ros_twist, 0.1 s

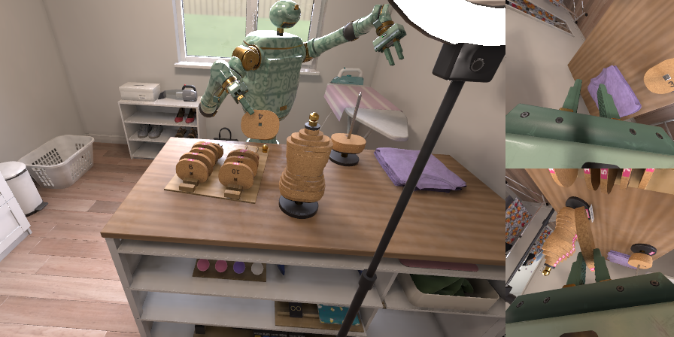R 399 -478 1078, 75 17 -64, -58 62 -52, 15. L 696 19 1286, 66 -27 -70, -71 7 -70, 29. Base. Camera 1149 -1145 1443, -62 57 -53, 66 75 5

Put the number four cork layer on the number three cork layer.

right_twist: {linear: {x: 0.125, y: 0.199, z: 0.061}, angular: {x: -0.35, y: -0.30, z: 0.10}}
right_gripper: {position: 0.007}
left_twist: {linear: {x: 0.000, y: 0.000, z: 0.000}, angular: {x: 0.00, y: 0.00, z: 0.00}}
left_gripper: {position: 0.029}
cmd_vel: {linear: {x: 0.000, y: 0.000}, angular: {z: 0.00}}
